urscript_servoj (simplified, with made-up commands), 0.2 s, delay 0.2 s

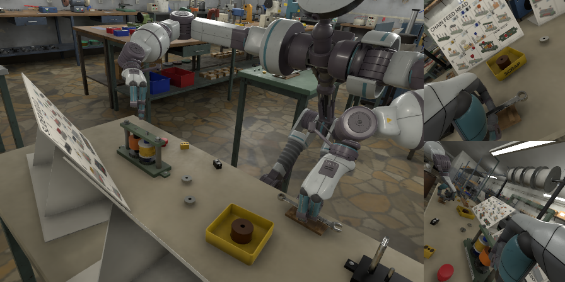R joints -37 107 61 102 149 -31 -64, 756 -319 123, 26 37 -89, 52 73 45, 0, tips 30 55 100, 26 60 154, 8 55 93. L joints 139 66 -117 124 54 -62 73, 680 280 20, -3 0 -100, -100 -6 3, 0, tips 24 -44 132, 27 -72 135, 9 -55 80. Torso joints 350. Base. Camera 1280 444 514, -68 -57 -47, -67 74 7
right: servoj([-0.6466, 1.8626, 1.0697, 1.7774, 2.5994, -0.5349, -1.1200])
right: rq_move(255)
right: set_thumb([0.030, 0.055, 0.100])
right: set_index([0.026, 0.060, 0.154])
right: set_middle([0.008, 0.055, 0.093])
left: servoj([2.4297, 1.1483, -2.0440, 2.1719, 0.9442, -1.0889, 1.2822])
left: rq_move(255)
left: set_thumb([0.024, -0.044, 0.132])
left: set_index([0.027, -0.072, 0.135])
left: set_middle([0.009, -0.055, 0.080])
set_torso([0.350])
set_base([0.000, 0.000, 0.0000])

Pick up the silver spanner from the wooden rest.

right: set_thumb([0.030, 0.055, 0.099])
right: set_middle([0.008, 0.054, 0.094])
left: servoj([2.4511, 1.1548, -2.0216, 2.1761, 0.9855, -1.1133, 1.2564])
left: set_thumb([0.025, -0.051, 0.129])
left: set_index([0.028, -0.064, 0.131])
left: set_middle([0.009, -0.056, 0.078])
set_base([0.000, 0.000, 0.0004])
